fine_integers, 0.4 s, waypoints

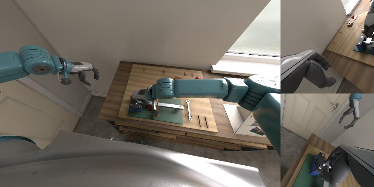R 364 57 103, -1 0 -100, 32 95 0, 4, tips 17 33 107, 18 61 108, 7 43 74. L 411 320 199, 0 0 -100, -94 34 0, 33, tips 15 -23 124, 23 -70 126, 7 -71 126. Base. Camera 130 11 588, 53 9 -85, 17 -99 0
36408,5693,10296,-5056,-30953,9,400,1727,3306,10678,1792,6092,10816,655,4320,7388,41100,32026,19940,-18032,25693,-27,3325,1514,-2261,12441,2347,-7044,12567,669,-7128,12570,0,0,0

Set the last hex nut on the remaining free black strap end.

35127,6085,7840,-4656,-31082,47,426,1729,3284,10683,1780,6102,10811,650,4315,7376,41105,32062,19916,-18034,25692,-29,3313,1501,-2226,12441,2343,-7037,12568,665,-7149,12567,4,19,6
